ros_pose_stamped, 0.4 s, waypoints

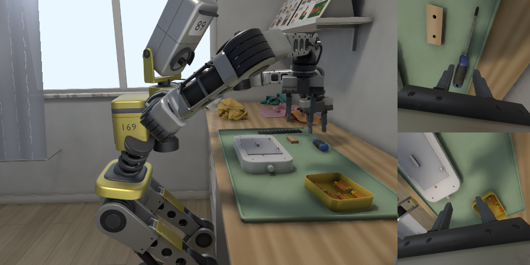R 447 -150 183, 0 0 -100, 96 -28 0, 52. L 613 110 72, 10 -7 -99, 99 -3 10, 42. Base. Camera 136 -999 383, 1 96 -27, 100 -2 -2
right_pose: {position: {x: 0.4467, y: -0.1500, z: 0.1830}, orientation: {x: -0.799, y: -0.602, z: 0.002, w: 0.001}}
right_gripper: {position: 0.0520}
left_pose: {position: {x: 0.6131, y: 0.1099, z: 0.0718}, orientation: {x: 0.716, y: 0.695, z: 0.014, w: 0.059}}
left_gripper: {position: 0.0419}
base: {forward: 0.0000, left: 0.0000, turn_left: 0.000}

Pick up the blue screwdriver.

right_pose: {position: {x: 0.4470, y: -0.1499, z: 0.1827}, orientation: {x: -0.799, y: -0.602, z: 0.002, w: 0.002}}
left_pose: {position: {x: 0.6167, y: 0.1076, z: 0.0239}, orientation: {x: 0.722, y: 0.690, z: 0.013, w: 0.058}}
base: {forward: -0.0002, left: 0.0000, turn_left: 0.000}
